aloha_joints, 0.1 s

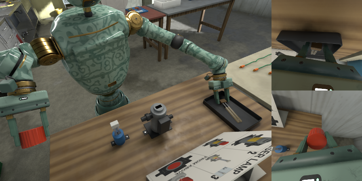R joints 149 79 -123 139 -149 100 -161, 466 -364 305, 69 -23 -68, 2 -94 34, 54. L joints 48 52 -37 68 92 -60 -11, 630 442 20, 56 -23 -80, 40 92 2, 48. Torso joints 285. Base. Camera 798 -211 637, -62 36 -70, 57 82 -8
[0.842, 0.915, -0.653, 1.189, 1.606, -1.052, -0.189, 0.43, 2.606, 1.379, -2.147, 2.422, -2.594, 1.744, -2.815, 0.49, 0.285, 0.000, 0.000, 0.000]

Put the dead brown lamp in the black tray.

[0.842, 0.915, -0.653, 1.189, 1.606, -1.052, -0.188, 0.44, 2.606, 1.379, -2.147, 2.422, -2.594, 1.744, -2.815, 0.40, 0.285, 0.000, 0.000, 0.000]
